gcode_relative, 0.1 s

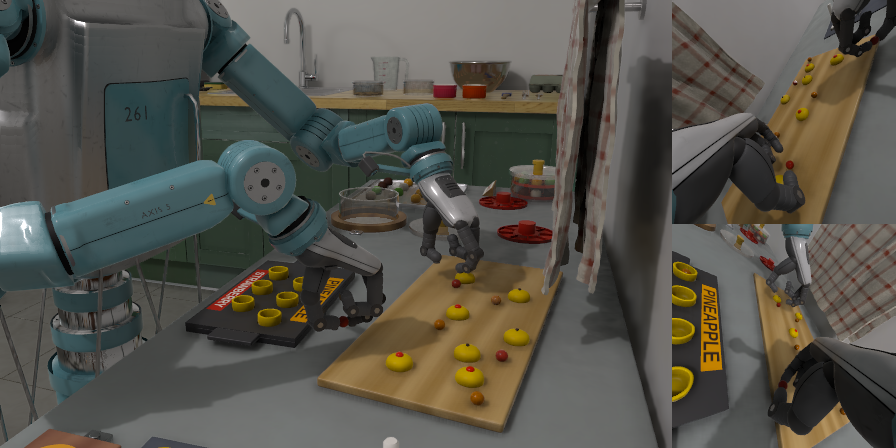R 507 -151 31, 0 0 -100, 73 68 0, 3, tips 17 32 106, 19 57 108, 6 44 72. L 586 75 38, 0 0 -100, -81 58 0, 20, tips 17 -22 106, 17 -71 108, 6 -43 74. Base. Camera 724 -769 346, -33 90 -27, 94 35 -1

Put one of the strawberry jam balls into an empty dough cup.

T1 G91 G1 X-18.3 Y6.0 Z2.6 A0.0 B-0.1 C2.5 S2.4
T1 M100 (index) 0.2 -1.1 -0.2
T2 G91 G1 X3.5 Y0.9 Z0.4 A0.0 B0.0 C0.0 S20.2
